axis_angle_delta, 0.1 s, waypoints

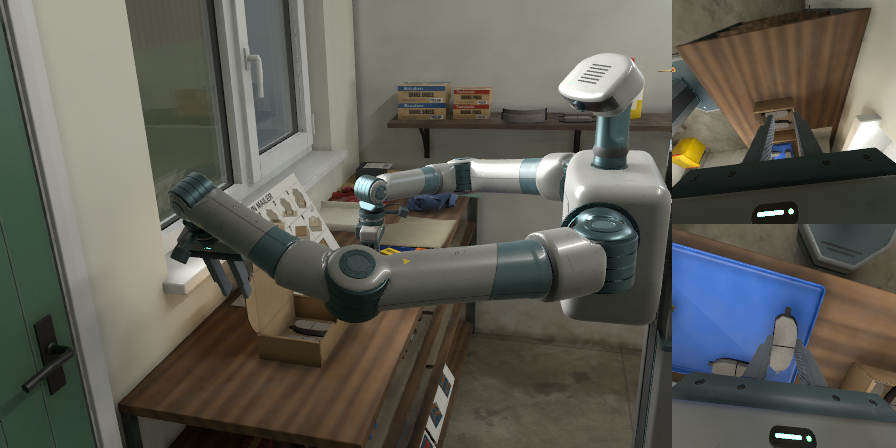R 613 -239 49, 0 0 -100, -10 100 0, 40. L 764 270 245, -1 -42 -91, 100 -2 0, 35. Base. Camera 167 1353 821, 31 -89 -34, -95 -31 -6

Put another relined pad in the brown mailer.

right position: 1.1 2.0 3.7; rotation: 0.43 0.76 0.48 0.3; gripper: 3.0
left position: -0.1 0.1 0.0; rotation: 0.08 0.07 0.99 0.6
base: 0.0 0.0 0.0
